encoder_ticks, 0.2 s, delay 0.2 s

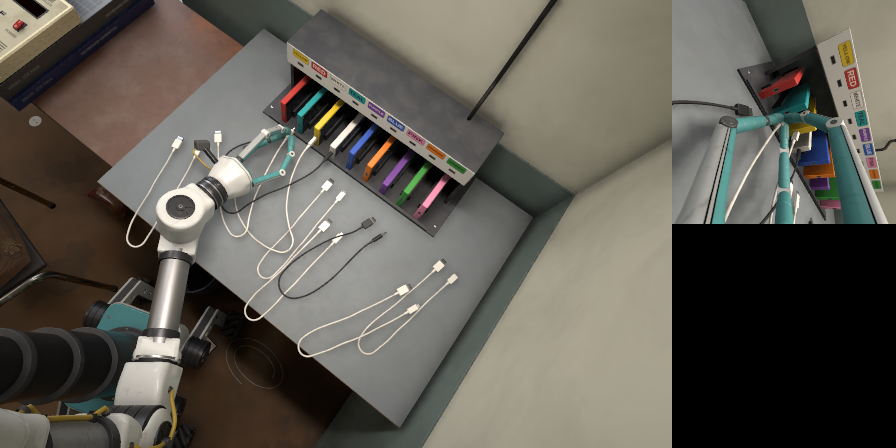R joints -9 12 -18 93 -69 -38 140, 595 -273 49, 91 -32 -27, -13 -82 56, 2, tips 0 -7 198, 5 3 198, -8 5 199. Torso joints 465. Base. Camera 180 -464 841, 32 3 -95, 33 -94 8
1941,2188,1840,3109,1267,1617,3644,2,0,-7,198,5,3,198,-8,5,199,465,0,0,2048

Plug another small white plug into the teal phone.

1944,2186,1840,3110,1275,1616,3641,0,-1,4,194,0,-2,196,3,-6,193,465,0,0,2048
